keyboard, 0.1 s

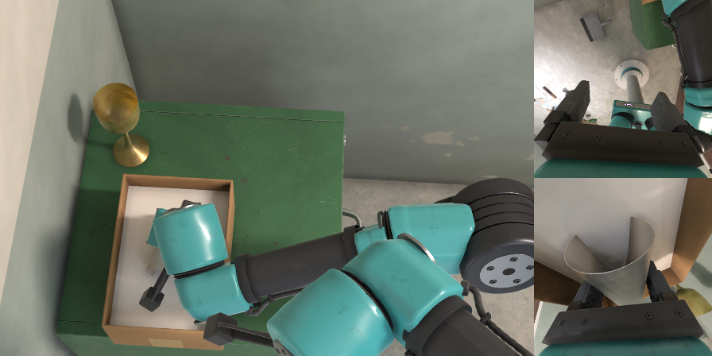R -123 1185 428, -16 92 35, -95 -24 22, 63. L 54 888 163, 0 100 0, 45 0 89, 94. Camera 1285, 0 92 40, 100 -1 0

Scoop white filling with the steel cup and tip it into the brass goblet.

R> x10
